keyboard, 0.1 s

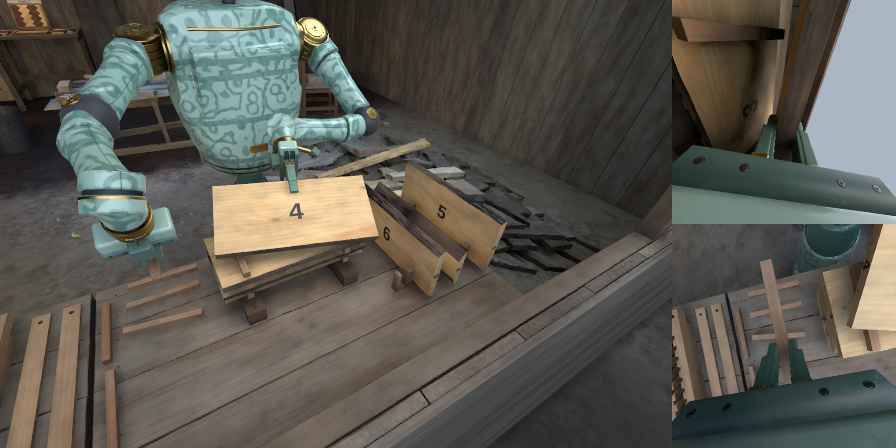R -339 441 450, -20 91 36, 87 0 49, 15. L -93 440 696, 22 43 -87, 12 -90 -41, 20. Base. Camera 671, 2 61 79, 100 -3 0

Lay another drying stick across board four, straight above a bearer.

R> x15 L> a8 f9 s1 k4 q4 l1 x20
